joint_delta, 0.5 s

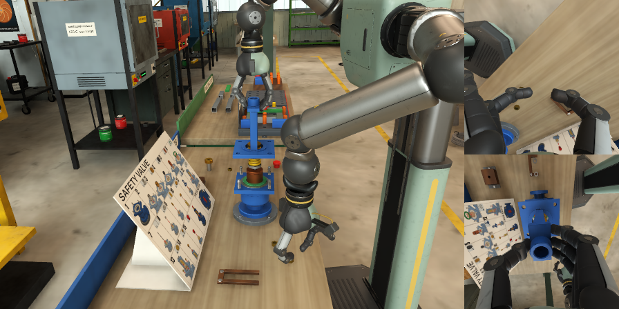R joints 128 -1 -113 97 -61 35 20, 454 72 1152, -2 0 -100, -99 16 2, 27, tips 0 -24 144, 23 21 147, 0 21 146, -23 21 147. L joints 90 72 -121 111 -61 -10 -18, 402 404 874, 0 -1 -100, 82 58 -1, 27, tips 0 24 129, 23 -103 129, 0 -21 131, -23 -102 130. Torso joints 826. Base. Camera 586 1059 1434, -6 -91 -40, -100 8 -4

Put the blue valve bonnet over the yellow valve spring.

R457493481512522447515485t500539478i500476490m500477491r500476490 L498500499500502498500501t500500500i500500500m500501500r500499499 B500500500
